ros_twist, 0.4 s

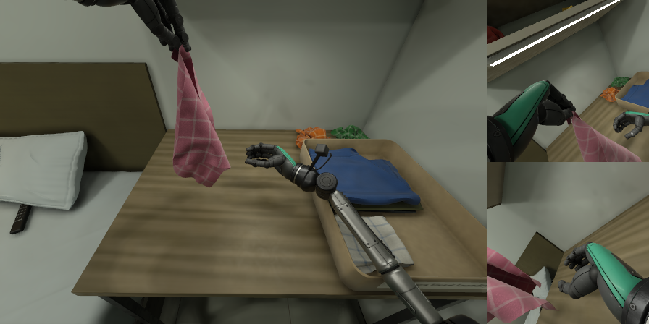R 594 -20 931, 6 100 -4, 100 -6 -1, 34, tips 15 23 124, 21 71 125, 4 71 125, -12 72 122, -28 74 110. L 557 113 1221, 34 -36 -87, -80 38 -46, 0, tips 13 -44 124, 22 -48 125, 5 -49 127, -13 -47 122, -27 -49 109. Base. Head 0 32. Camera 153 0 1284, 76 0 -65, 0 -100 0

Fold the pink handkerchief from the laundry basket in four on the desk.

right_twist: {linear: {x: -0.015, y: 0.035, z: 0.018}, angular: {x: -0.03, y: 0.00, z: -0.12}}
right_gripper: {position: 0.033}
right_thumb: {thumb_x: 0.000, thumb_y: 0.000, thumb_z: 0.000}
right_index: {index_x: 0.000, index_y: 0.000, index_z: 0.000}
right_middle: {middle_x: 0.000, middle_y: 0.000, middle_z: 0.000}
right_ring: {ring_x: 0.000, ring_y: 0.000, ring_z: 0.000}
right_little: {little_x: 0.000, little_y: 0.000, little_z: 0.000}
left_twist: {linear: {x: 0.000, y: 0.000, z: 0.000}, angular: {x: 0.00, y: 0.00, z: 0.00}}
left_gripper: {position: 0.000}
left_thumb: {thumb_x: 0.000, thumb_y: 0.000, thumb_z: 0.000}
left_index: {index_x: 0.000, index_y: 0.000, index_z: 0.000}
left_middle: {middle_x: 0.000, middle_y: 0.000, middle_z: 0.000}
left_ring: {ring_x: 0.000, ring_y: 0.000, ring_z: 0.000}
left_little: {little_x: 0.000, little_y: 0.000, little_z: 0.000}
cmd_vel: {linear: {x: 0.000, y: 0.000}, angular: {z: 0.000}}
head: {pan: 0.00, tilt: 0.00}
